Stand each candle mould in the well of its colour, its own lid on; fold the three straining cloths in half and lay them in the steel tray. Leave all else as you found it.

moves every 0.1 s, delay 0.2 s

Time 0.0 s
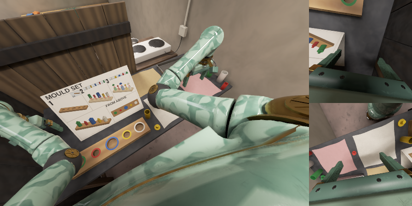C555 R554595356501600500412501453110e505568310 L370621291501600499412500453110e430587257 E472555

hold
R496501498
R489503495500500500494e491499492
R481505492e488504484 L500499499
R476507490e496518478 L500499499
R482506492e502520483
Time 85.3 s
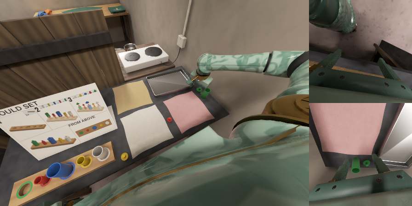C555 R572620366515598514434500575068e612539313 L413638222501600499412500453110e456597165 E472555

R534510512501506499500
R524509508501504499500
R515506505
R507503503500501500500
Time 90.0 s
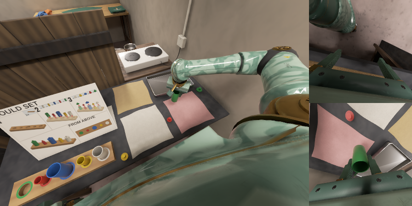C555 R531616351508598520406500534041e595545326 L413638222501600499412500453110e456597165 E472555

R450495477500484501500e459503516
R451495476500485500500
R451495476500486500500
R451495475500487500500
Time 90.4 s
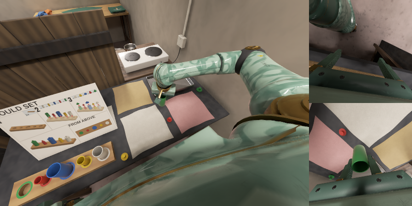C555 R509614342502598521400500510041e579547334 L413638222501600499412500453110e456597165 E472555

R452495474500488501500
R452495473500488501500
R453495473500489500500
R453495472500489500500
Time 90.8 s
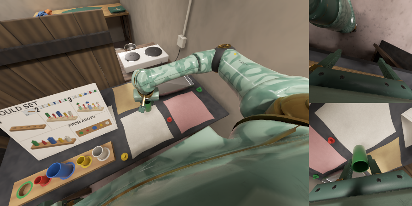C555 R488612332498598521400500490041e558549338 L413638222501600499412500453110e456597165 E472555

R453496472500490501500
R453496472499490501500
R453495472499490501500e454504485
R452495472500490501500e455505481
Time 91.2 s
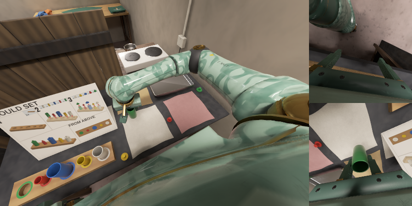C555 R468610320495598521403501474041e536549336 L413638222501600499412500453110e456597165 E472555

R452496472500490501500
R453496472500490501500
R454495473500490501500
R459496476500491501500
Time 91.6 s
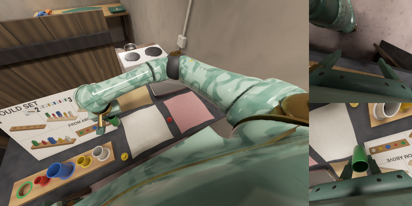C555 R447609308492598519408501460041e516550328 L413638222501600499412500453110e456597165 E472555

R467497481500492501500
R477497486500495501500
R485498491500497501500
R492499496
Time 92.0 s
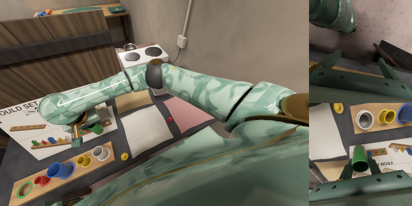C555 R430607298490598518414501448041e501550317 L414638222501600499412500453110e456597165 E472555

hold
hold
hold
hold
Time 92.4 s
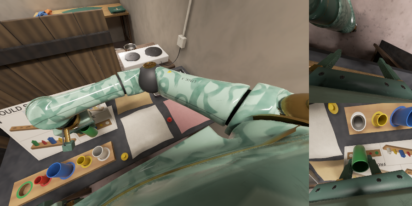C555 R425607295489598518416500446041e498550314 L413638222501600499412500453110e456597165 E472555

hold
R501500501
hold
hold
hold
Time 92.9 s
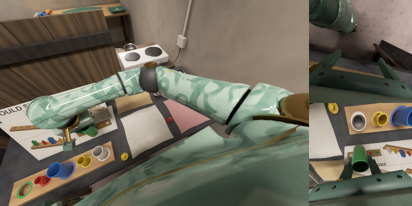C555 R426607296489598517416500446041e498550314 L413638222501600499412500453110e456597165 E472555

B500501501
B500507504
B501515509
B502524514
B502531518
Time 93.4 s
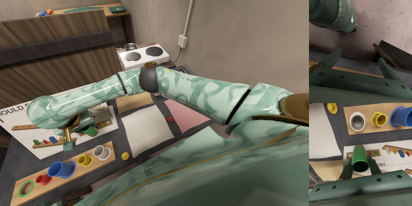C555 R425607296489598517416500446041e498550314 L413638221501600499412500453110e455597165 E472555

B501537522
B501543525
R500499499 B502547527
B502550529
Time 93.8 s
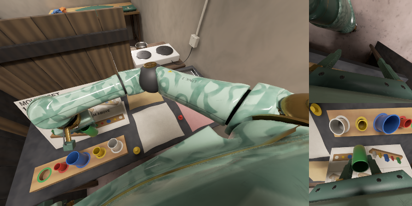C555 R426607296489598517416500446041e501550315 L413638221501600499412500453110e457597166 E472555

B502551529
B502551529
B502549529
B502546527
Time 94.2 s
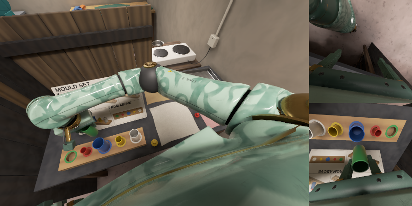C555 R426607296489598517416500446041e502550315 L413638222501600499412500453110e458597167 E472555

B502541524
B501536521
B501529517
B501522512
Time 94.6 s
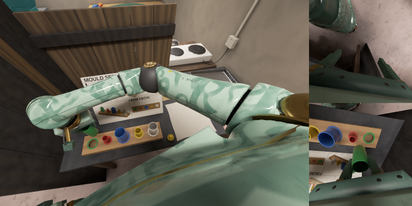C555 R426607296489598518416500446041e501550315 L414638222501600499412501453110e457597166 E472555

B501513508
hold
hold
hold
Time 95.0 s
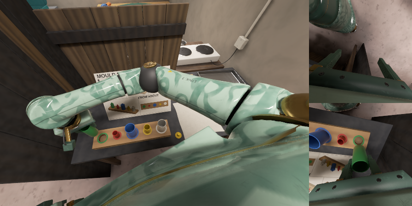C555 R426607296489598518416500446041e499550314 L414639222501600500412501453110e456597165 E472555

hold
hold
hold
hold
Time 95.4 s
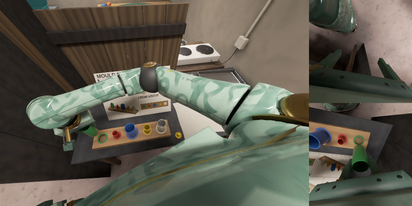C555 R426607296489598517416500446041e498550314 L414638222501600499412501453110e456597165 E472555

R500508501
R499517501
R498528502
R498535503
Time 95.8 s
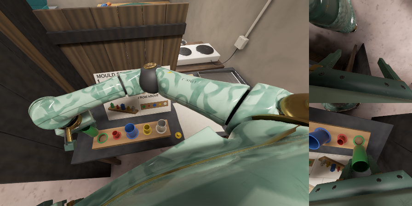C555 R426610296489598517416500446041e498550314 L413638222501600499412500453110e456597165 E472555

R499538502
R499537501
R500529500
R500518500
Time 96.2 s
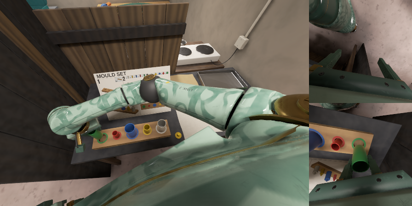C555 R425624297490598517416501446041e498558310 L413638222501600499412500453110e456597165 E472555

R500508500
R500502500
hold
hold
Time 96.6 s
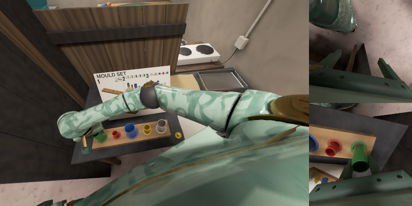C555 R425631297489598517416500446041e498563307 L413638222501600499412500453110e456597165 E472555

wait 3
R500499500
hold
hold
R500501500
R501502500
R501502500
R501503500
R500503499
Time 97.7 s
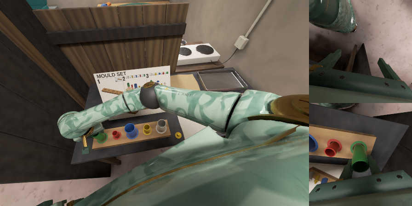C555 R425632297489598517416500446041e498563307 L413638222501600499412500453110e456597165 E472555

R500503499
R500504500
R500506500
R500507500
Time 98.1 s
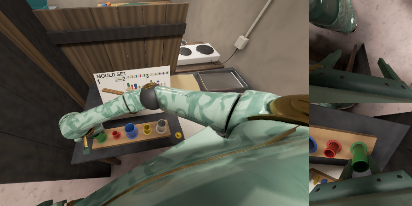C555 R425633297489598517416500446041e498564307 L413638222501600499412500453110e456597165 E472555

R500507500
R500507500
R500505499
R500503499
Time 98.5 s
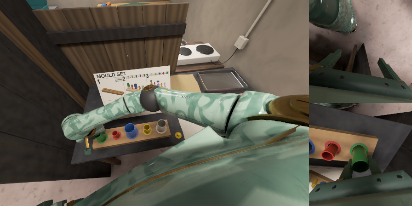C555 R425636297489598517416500446041e498566305 L413638222501600499412500453110e456597165 E472555

hold
hold
R500500500500500500511
R500499500500500501523
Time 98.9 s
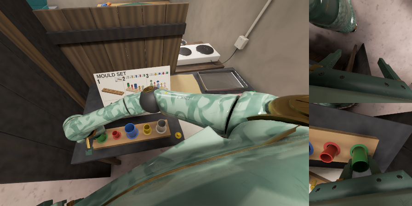C555 R425638297489598518416501446041e498566305 L413638222501600499412500453110e456597165 E472555

R500498500
R501496499500500500503
R502489498
R503480496
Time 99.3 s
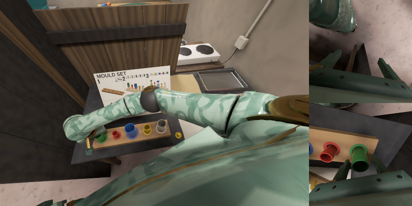C555 R425637297489598518416500446067e499566305 L413638222501600499412500453110e456597165 E472555

R504469495
R505462494
R504466494
R503474495
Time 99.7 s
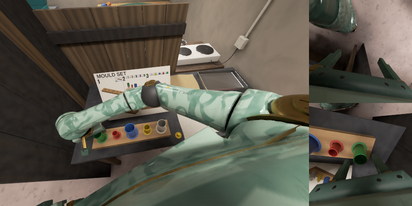C555 R426627295488598518416500446067e499563308 L413638222501600499412500453110e456597165 E472555

R502484497
R501490498
hold
hold
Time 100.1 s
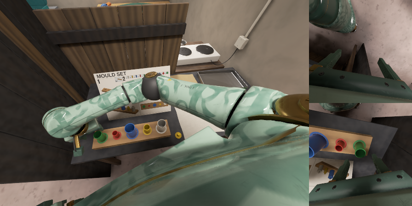C555 R427617294489598518416500446067e499557312 L413638222501600499412500453110e456597165 E472555

hold
R509500502
R519500504499499499497
R529500506498498499500
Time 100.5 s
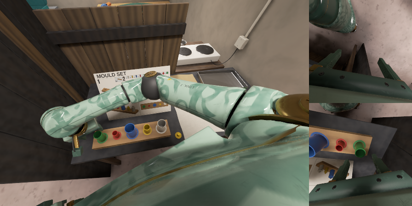C555 R427617293489598518416500446067e499557312 L413638222501600499412500453110e456597165 E472555

R537501507498497498500
R544502508498497498500
R549502509498497498496
R551502510498497498500
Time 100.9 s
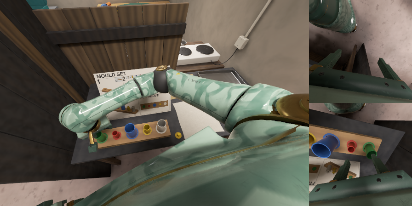C555 R441617296489598515418500443064e508557320 L413638222501600499412501453110e456597165 E472555

R551502510498497497500
R551502510498497497500
R551502510498497497496
R551502510497497497500
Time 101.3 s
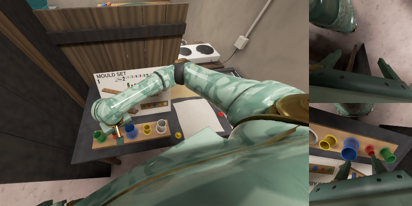C555 R462618300491599512420500440060e525557330 L413638222501600499412501453110e456597165 E472555

R551503510497496498500
R551503510498496498500
R551502509498497497496
R551502510498497497500
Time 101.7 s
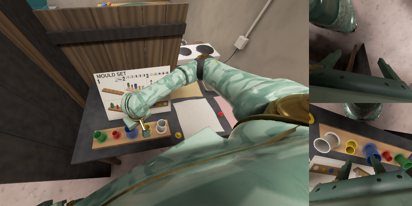C555 R483618304492599508424500435056e546556335 L413638222501600499412501453110e456597165 E472555

R550502510498497498500
R550505507498497498500
R550508504498496498496
R549513498498496497500
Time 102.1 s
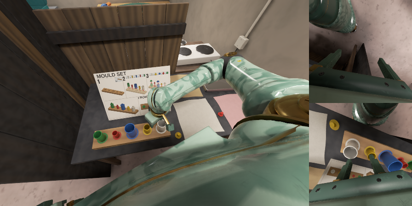C555 R505619308495600505427500432052e570554335 L413638222501600499412501453110e456597165 E472555

R547518493498496497500
R544523488498495498500
R540525486498495498497
R531526486499497498500
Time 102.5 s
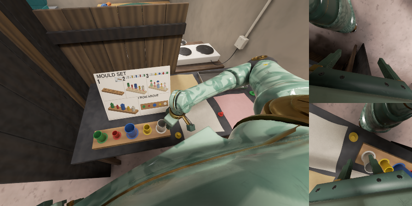C555 R525626307498600502431500427048e591552327 L413638222501600499412501453110e456597165 E472555

R520524489499498499500
R509520493
R501515496
R498508497
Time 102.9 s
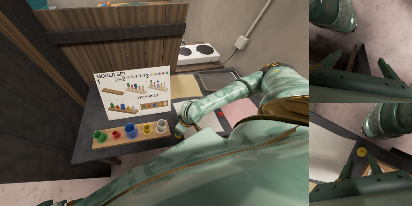C555 R537637302500600500435500424045e601554319 L413638222501600499412500453110e456597165 E472555

R499502499
hold
hold
R498508499500500500495
R497518499
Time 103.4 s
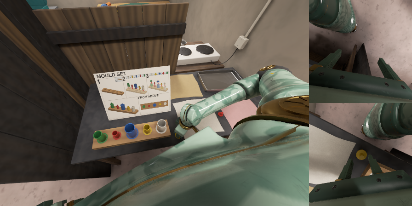C555 R537640301500600500435500424045e600556319 L413638222501600499412500453110e456597165 E472555

R498522499500499499494
R499520500
R499512499
hold
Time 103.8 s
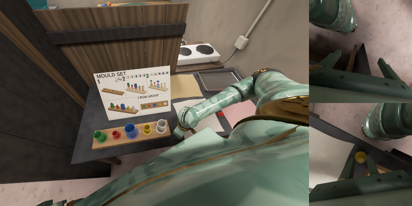C555 R536646301501600500435500424034e598559319 L413638222501600499412500453110e456597165 E472555

hold
R500504500500500501466
hold
hold
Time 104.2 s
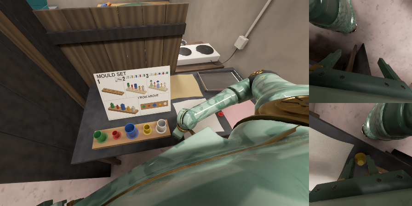C555 R536648301501600500436501424034e597561319 L413638222501600499412500453110e456597165 E472555

hold
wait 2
R500496500
R500487501
R499474502
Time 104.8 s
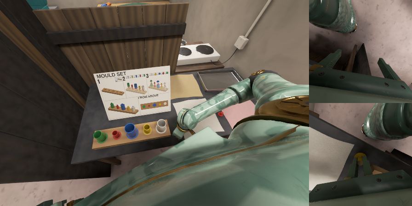C555 R536648301501600500436501423014e597561319 L413638222501600499412500453110e456597165 E472555

R499466502
R495462504500502499500
R489462507500503499500
R482465509499505500500
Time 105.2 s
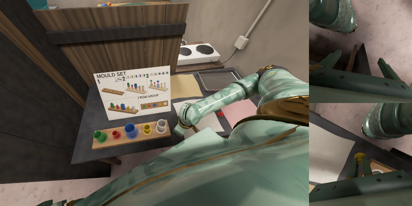C555 R536636301500600500435500424014e600556319 L413638222501600499412500453110e456597165 E472555

R475469511499506500500
R469474511500507500500
R465479509500508500500
R462486505500509500500e458498522
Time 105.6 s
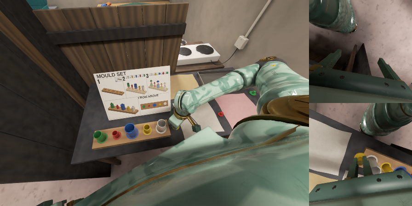C555 R527622305500600500429500429014e596552324 L413638222501600499412500453110e456597165 E472555

R459492501500509500500
R458497499500509500500
R458499497500509500500
R458501497500508501500
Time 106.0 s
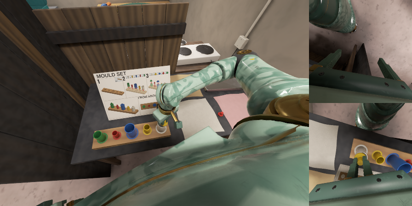C555 R510617307500600500421500439014e579551333 L413638222501600499412500453110e456597165 E472555

R460503497500508501500
R471511498500506501500
R484518498500503501500
R494518499
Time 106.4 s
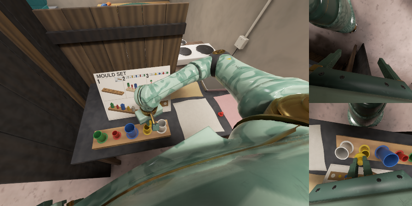C555 R493618306500600500414500449014e559553337 L413638221501600499412500453110e456597165 E472555

R499513500
R501507500500500500500
hold
hold
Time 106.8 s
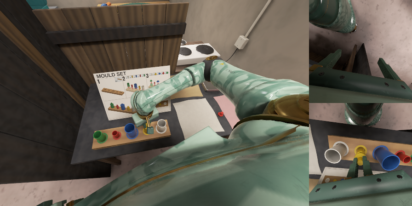C555 R490625306500600500413499451014e555558335 L413638221501600499412500453110e456597165 E472555

hold
R499501501
R498504502
R498506502
R499506501
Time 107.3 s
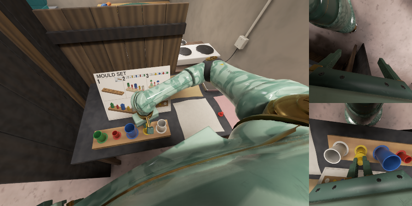C555 R490626306500600500413500451014e555558335 L413638222501600499412500453110e456597165 E472555

R500505500
R500505500
R500505500
R500504500
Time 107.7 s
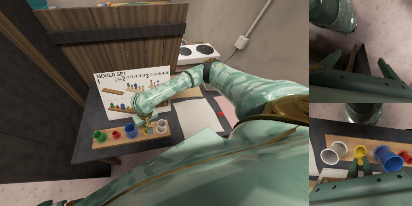C555 R490628307500600500413500451014e555559334 L413638222501600499412500453110e456597165 E472555

R500504500
R500505500
R500507500
R500508500
